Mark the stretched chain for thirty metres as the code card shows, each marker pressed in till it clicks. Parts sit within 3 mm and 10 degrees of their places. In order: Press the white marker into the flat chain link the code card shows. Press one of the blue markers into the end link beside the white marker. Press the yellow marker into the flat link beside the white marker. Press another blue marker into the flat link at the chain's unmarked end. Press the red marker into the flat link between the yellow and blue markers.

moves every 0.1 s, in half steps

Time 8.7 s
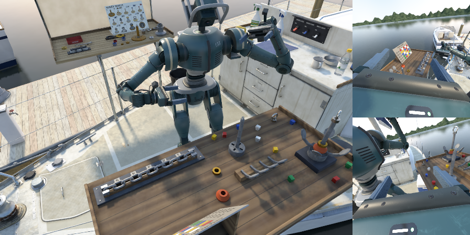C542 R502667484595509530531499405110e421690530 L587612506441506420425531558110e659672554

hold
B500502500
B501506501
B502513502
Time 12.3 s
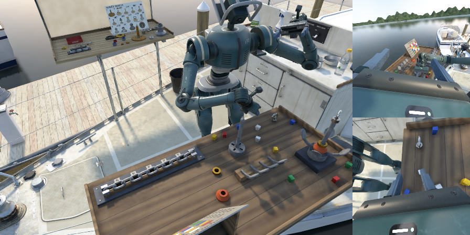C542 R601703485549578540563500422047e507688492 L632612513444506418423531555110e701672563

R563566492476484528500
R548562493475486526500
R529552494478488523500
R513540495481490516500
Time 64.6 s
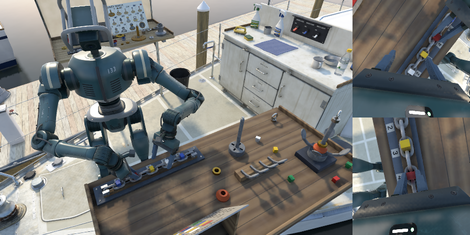C542 R447721403543588520544499410023e354680419 L477706406474591467422501563080e519682488

R500496500
hold
hold
hold
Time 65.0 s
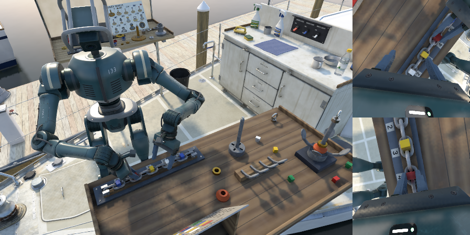C542 R447721403542588521544500410023e354680419 L478706406474591467422500563080e520682488

R500496500501500502519
hold
hold
hold
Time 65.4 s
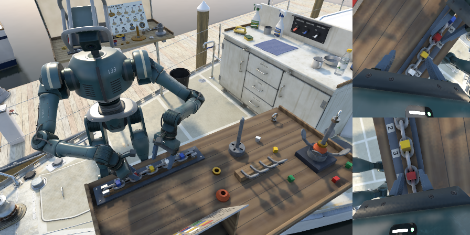C542 R447721403542588521544500410042e354679419 L477706406474591467422500563080e519682488

hold
hold
R498488501500500500538
R499470503
R492444506
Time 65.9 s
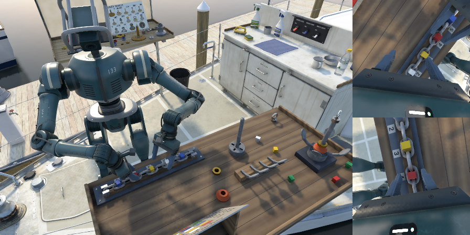C542 R447718403542588521544501410055e354678419 L477706406474591467422500563080e519682488

R485422515
R475410522
R470412529500502500500
R468422530
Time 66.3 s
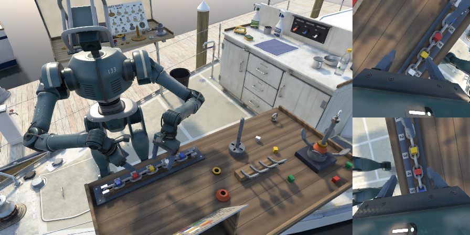C542 R442701407542588520543500410080e349671416 L477706406474591467422500563080e519682488

R470434529e478482493
R476452524
R484468517
R491482509
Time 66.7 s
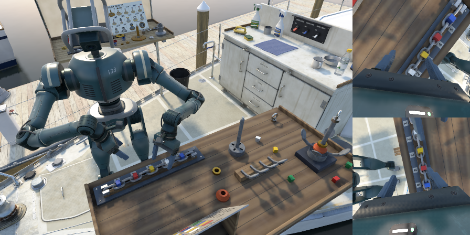C542 R437690413542588520543500410080e345668415 L477706406474591467422500563080e520682488

R496490505
hold
hold
hold
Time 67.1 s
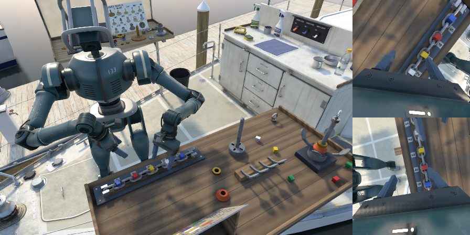C542 R436688413542588520543500410080e345668414 L477706406474591467422500563080e520682488

hold
hold
hold
hold
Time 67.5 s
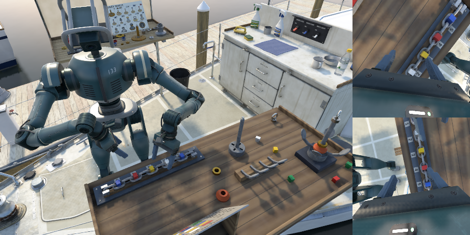C542 R436688413542588520543500410080e345668415 L477706406474591467422500563080e519682488

hold
hold
hold
hold
